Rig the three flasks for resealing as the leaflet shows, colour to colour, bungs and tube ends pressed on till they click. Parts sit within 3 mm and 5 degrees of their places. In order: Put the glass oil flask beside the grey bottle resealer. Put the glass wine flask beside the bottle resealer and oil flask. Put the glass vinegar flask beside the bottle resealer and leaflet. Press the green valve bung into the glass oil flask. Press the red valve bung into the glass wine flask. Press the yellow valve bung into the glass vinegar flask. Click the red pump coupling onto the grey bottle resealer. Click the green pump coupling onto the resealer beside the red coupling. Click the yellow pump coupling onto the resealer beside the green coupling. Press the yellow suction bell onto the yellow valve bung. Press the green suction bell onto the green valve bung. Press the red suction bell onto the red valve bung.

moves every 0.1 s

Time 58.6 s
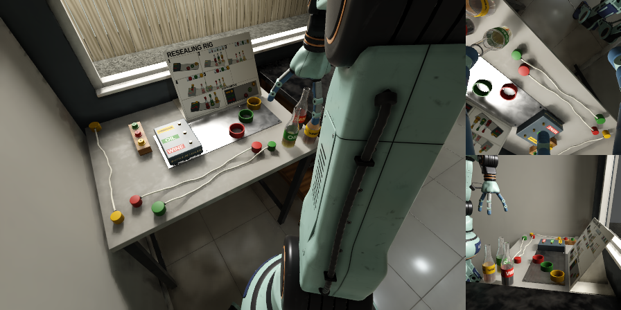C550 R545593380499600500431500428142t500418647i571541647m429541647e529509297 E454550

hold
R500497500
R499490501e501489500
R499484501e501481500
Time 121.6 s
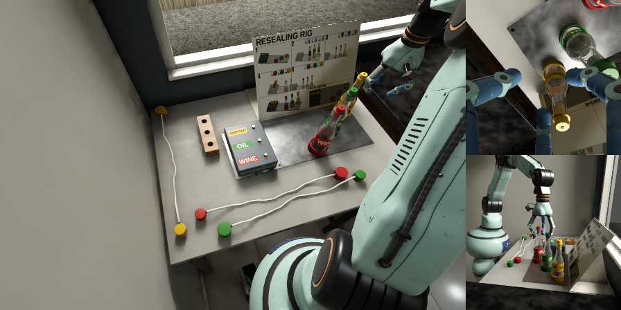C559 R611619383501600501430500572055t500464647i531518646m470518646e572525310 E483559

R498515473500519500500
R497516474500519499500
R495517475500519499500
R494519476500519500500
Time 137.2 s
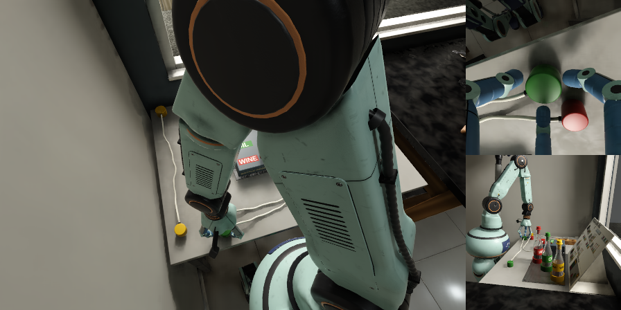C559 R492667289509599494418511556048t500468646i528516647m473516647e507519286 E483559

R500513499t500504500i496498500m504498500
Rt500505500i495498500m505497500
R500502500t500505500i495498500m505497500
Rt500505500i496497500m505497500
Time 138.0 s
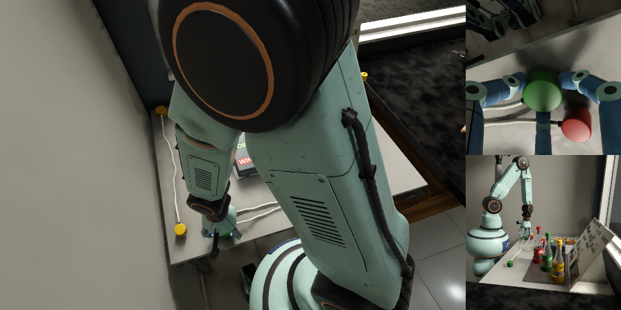C559 R492669289509599494418511556037t500473646i523513647m478513647e504521288 E483559

R501483501t500516494i479488490m521488490
R502471503t500516494
R503461507500501500500
R506455514
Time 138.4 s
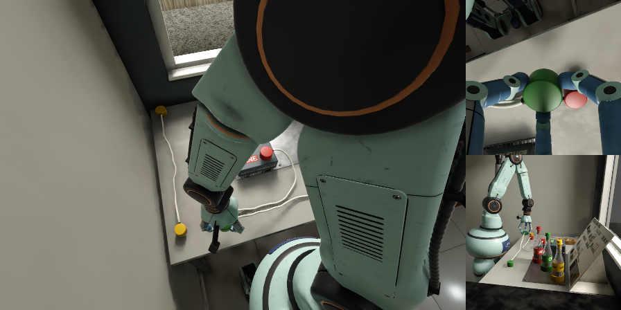C559 R493657291509599494418510557036t500474646i523513646m478513647e516513282 E483559

R508452520500502499500
R509452524
R511454528500501499500
R513459532500501499500
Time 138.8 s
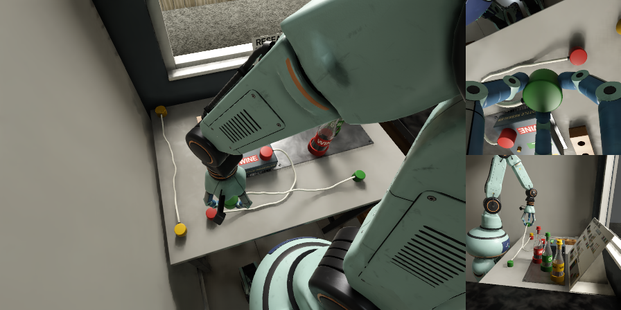C559 R497636301508599494419510558036t500474646i523513646m478513647e534506272 E483559

R515465537500502499500
R517474544
R519483549501502499500
R520491552
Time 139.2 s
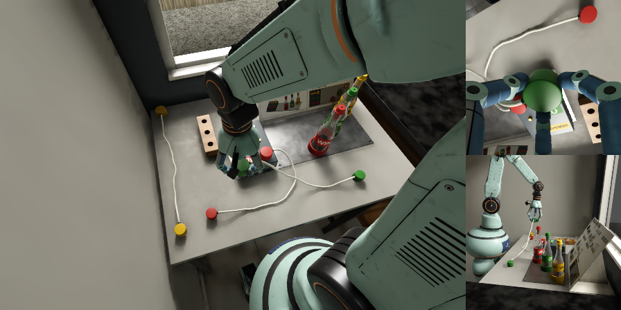C559 R504624319508599493421510560036t500474646i523513646m478513647e539505271 E483559

R521496552500501498500
R522500553500501498500
R521505552501502499500
R520512550
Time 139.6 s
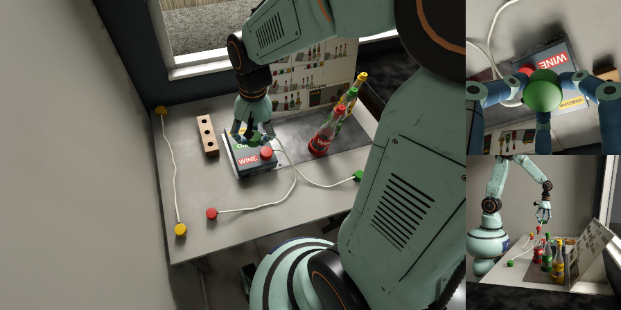C559 R512624341508599492422511562036t500474646i523513646m478513647e536508283 E483559

R520520548501501499500
R517527542501501499500
R514530536
R511526526501501500500
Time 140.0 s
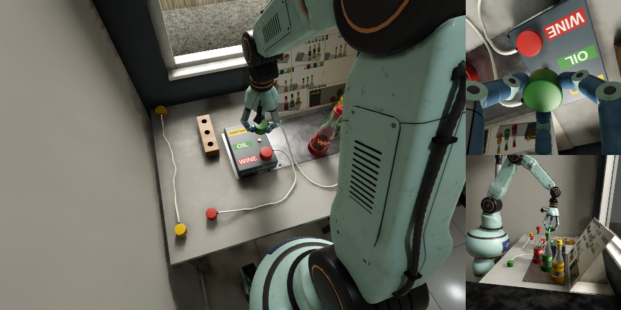C559 R520634359508599492423511563036t500474646i523513646m478513647e534516300 E483559

R507519516
R503510508
R501504502501500499500
hold
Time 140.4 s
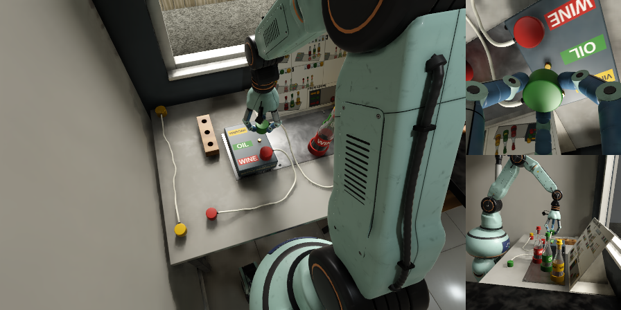C559 R522639363509599493424511564036t500474646i523513646m478513647e534519305 E483559

R500500500
R500501501t500519492i476486487m524486487
R500506500t500526487i468482480m532482479
R500512500t500527487i467481479m533481478
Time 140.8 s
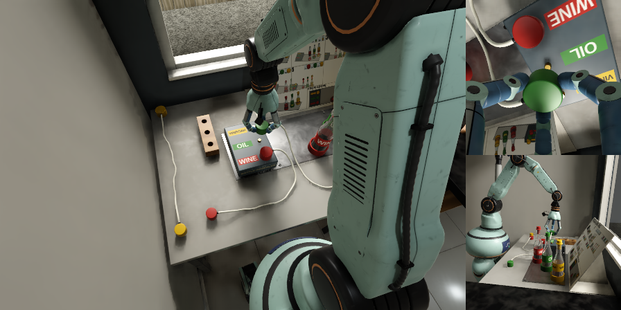C559 R521641363509599493424511564035t500474646i522513646m478513646e534519305 E483559

R500520500500499500500
R500525500t500526487i467481478
R500524500
R500518500
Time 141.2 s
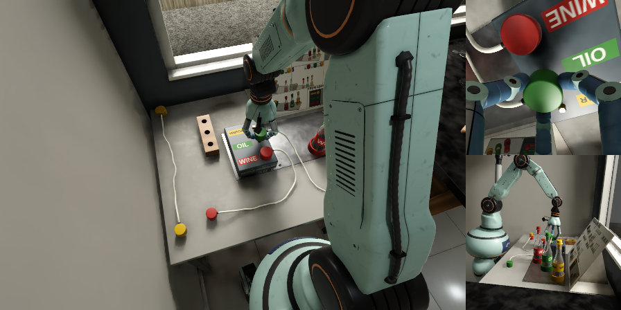C559 R521650363509599493423511563035t500475646i522513646m478513646e532523310 E483559

R500512500
R500508500500499500500
R500506500
R500506500
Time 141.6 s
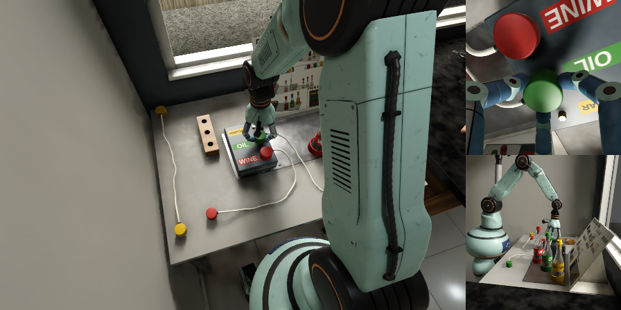C559 R521654363509599493423511563035t500475646i522513646m478513646e532526313 E483559

R500507500
R500508500
R500510500
R500511499
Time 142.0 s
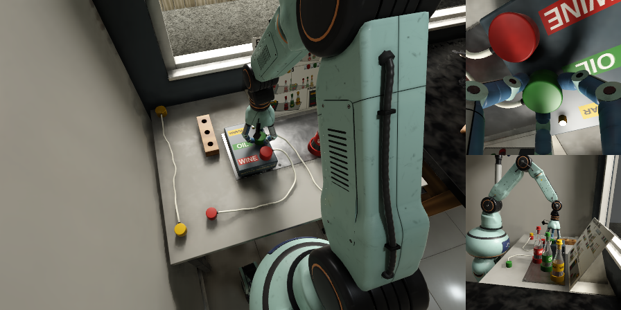C559 R521656364509599493423511563035t500475646i522513646m478512646e531527315 E483559

R500513499
R500512500
hold
R500511499
hold
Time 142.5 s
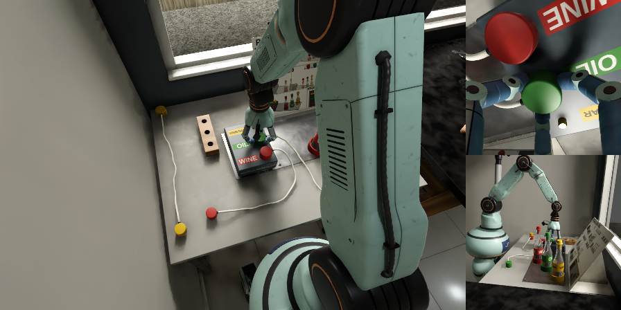C559 R521657364509599494423511563035t500474646i522512645m478511646e531527315 E483559

hold
R500508499
R500504500
R500501500
R500499500
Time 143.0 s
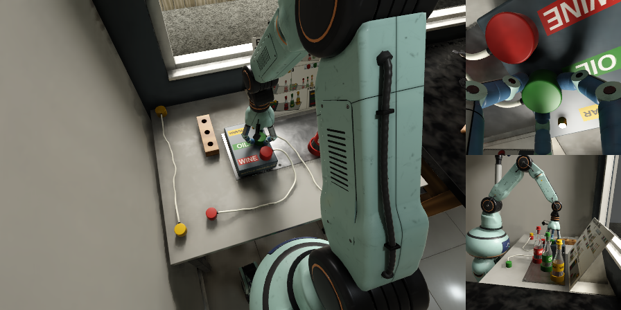C559 R521657364509599493423511563035t500474646i522512645m478511646e531527315 E483559

R500499500
R500499500
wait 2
Rt500514495i482490492m518490492
Rt500501500i499500500m501500500
R500500500t500498500i502501500m498501500
Rt500496500i503502500m497502500
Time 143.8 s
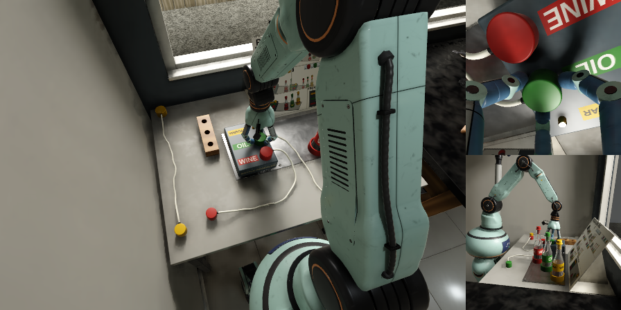C559 R521657363509599493423511563039t500472647i524514646m476513647e531527314 E483559

Rt500492500i507504500m493505500
Rt500492500i507504500m492505500
Rt500496500i505503500m495503500
Ri502501500
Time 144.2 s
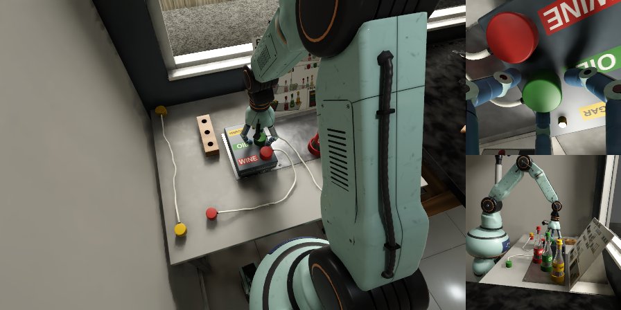C559 R521657363509599493423511563054t500464647i530517646m470517647e531527315 E483559

hold
hold
R500491500
R499483500t500499500i501501500m499501500
R494480501501500501500
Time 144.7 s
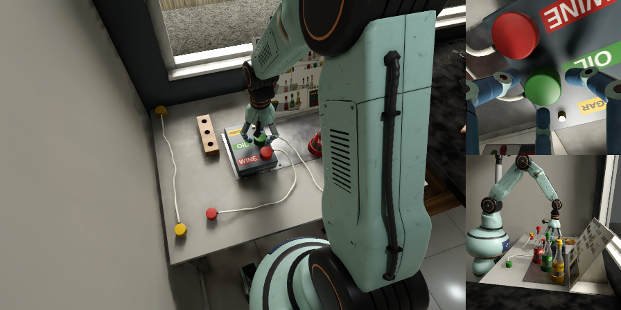C559 R521654363509599493423511563055t500464647i531518646m469517647e532525312 E483559

R486482504501501502500
R471487510502501503500
R458495515503501504500
R451501518503501505500
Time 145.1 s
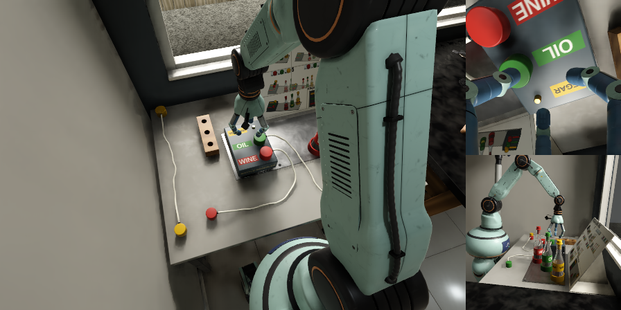C559 R509647368505600497423506564057t500463647i532518646m468518647e528525311 E483559

R448503518503501506500
R447505518504501506500
R447507519505502506500
R447508519504502506500
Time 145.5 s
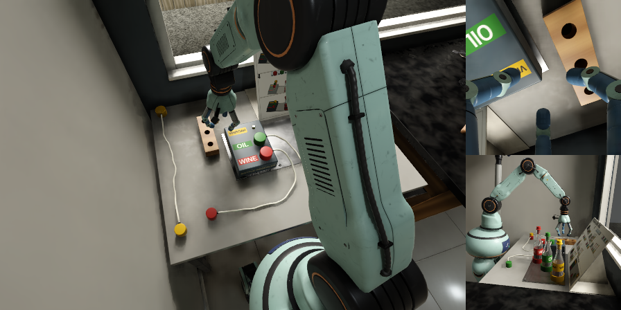C559 R486649376497600502425497566057t500463647i532518646m468518647e519531315 E483559

R448508519504501506500
R448509519505501506500
R448509519505501506500
R447509519504501506500
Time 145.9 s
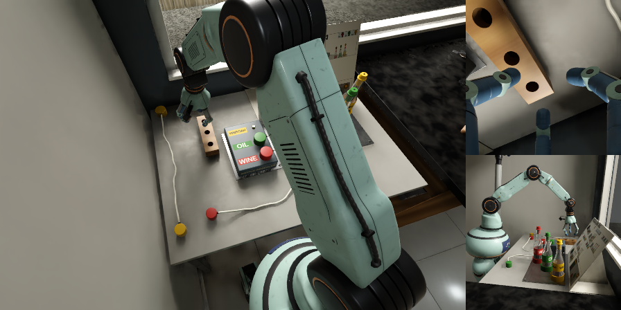C559 R463653384489599507426487566057t500463647i532518646m468518647e509541319 E483559

R448509519504501506500
R449509521505501506500
R450509524505501506500
R456509529505502505500
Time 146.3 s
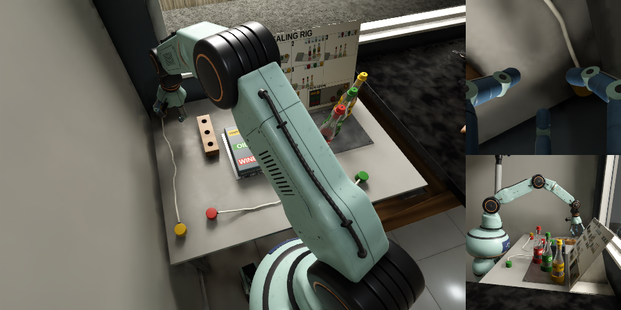C559 R443656391483598512428479567057t500463647i532518646m468518647e499556323 E483559

R464509533504502505500
R476507529503501504500
R488504522503500503500
R496501512
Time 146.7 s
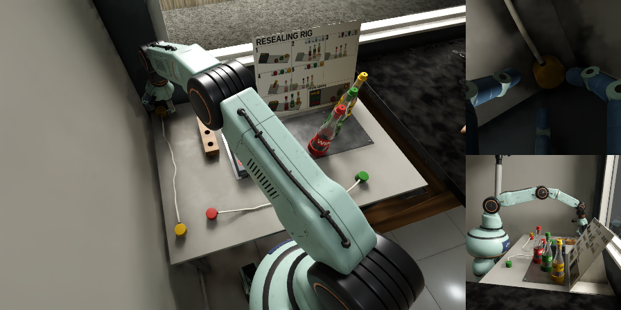C559 R429659403478596517431473567057t500463647i532518646m468518647e494574327 E483559

hold
R500501501
hold
hold
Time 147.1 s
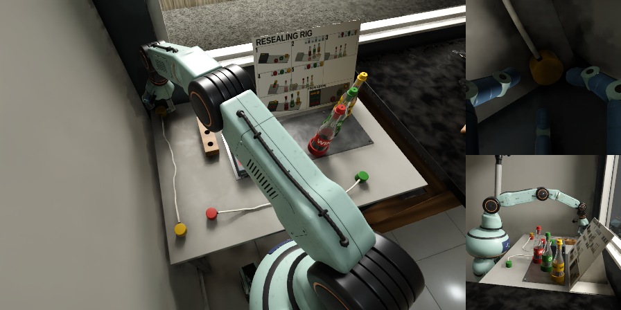C559 R429659406477596518431471566057t500463647i532518646m468518647e494575328 E483559

R498504500t500501500i499500500m501499500
R495508499t500505499i495497499m506497499
R493513499t500501500i500499500m501500500
R493516499t500504499i496497499m505497499
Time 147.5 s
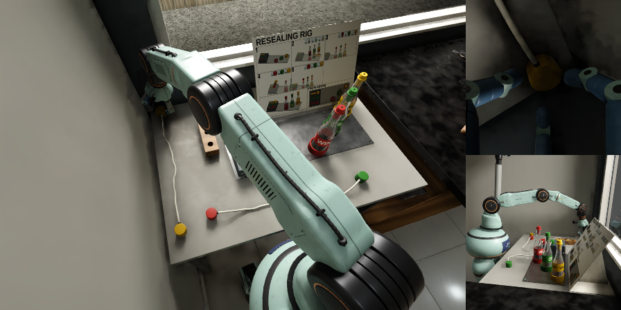C559 R427663405477596518431471566051t500466646i529517646m471517646e493579328 E483559

R496516499t500499500i501500500m499501500
R499512500t500504500i497498500m504498500
R500507501i497499501
R500505500t500504500m504498500
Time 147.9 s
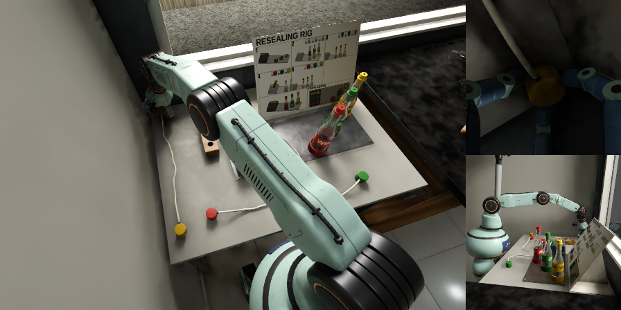C559 R426668405477596518431471566046t500469646i528516646m474515646e492583328 E483559

Rt500504500i496498500m504498500
R500501500t500504500i496497500m504498500
Rt500504500i499500500m499500500
Rt500499500i499499499m501499499
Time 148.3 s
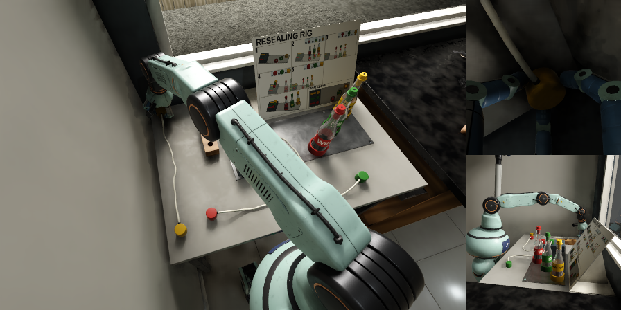C559 R426669405477596518431471566041t500473646i526515647m475514647e492584328 E483559

R500499500t500503499i493497498m506496498
R500493500t500508497i487492495m513492495
R500484499500499500500t500514494i481489491m519490491
R502472496500494500500t500515494i481489491m519491491
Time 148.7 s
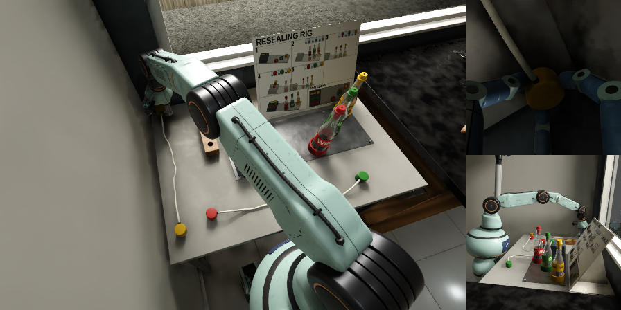C559 R426664405477596518430471565037t500474646i524513646m477512646e492581328 E483559

R506462493500488500500
R512456489500483500500
R517455487500481500500
R522456489499482500500
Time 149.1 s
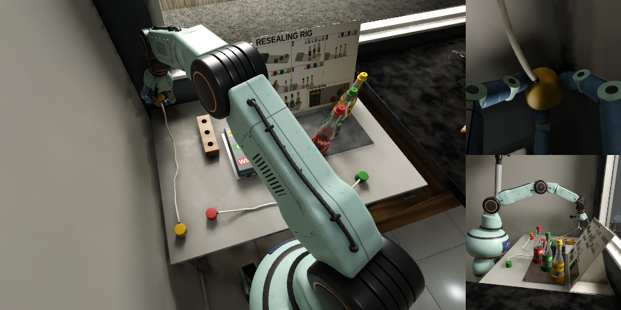C559 R431645400472595512416470546036t500474646i524513646m477512646e497563326 E483559

R527457492499481500500
R533462496499481500500
R537468498499481499500
R543476496499481499500
